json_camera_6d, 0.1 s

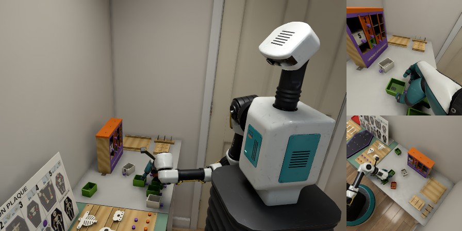R -144 292 1259, -56 73 39, 16 -37 91, 32, tips 15 14 124, 15 79 125, 6 44 74, -10 40 66, -21 39 60. Base. Camera 831, 5 -92 -39
{"arm": {"position": [-0.144, 0.292, 1.259], "rotation": [-0.810, -0.578, -0.097, 0.158, -0.374, 0.914], "gripper": 0.032, "thumb": [0.015, 0.014, 0.124], "index": [0.015, 0.079, 0.125], "middle": [0.006, 0.044, 0.074], "ring": [-0.010, 0.040, 0.066], "little": [-0.021, 0.039, 0.060]}, "base": [0.000, 0.000, 0.000]}

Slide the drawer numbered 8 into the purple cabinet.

{"arm": {"position": [-0.145, 0.307, 1.265], "rotation": [-0.810, -0.578, -0.097, 0.158, -0.375, 0.914], "gripper": 0.032, "thumb": [0.015, 0.014, 0.124], "index": [0.015, 0.080, 0.125], "middle": [0.006, 0.044, 0.073], "ring": [-0.010, 0.040, 0.066], "little": [-0.021, 0.039, 0.060]}, "base": [0.000, 0.000, 0.000]}
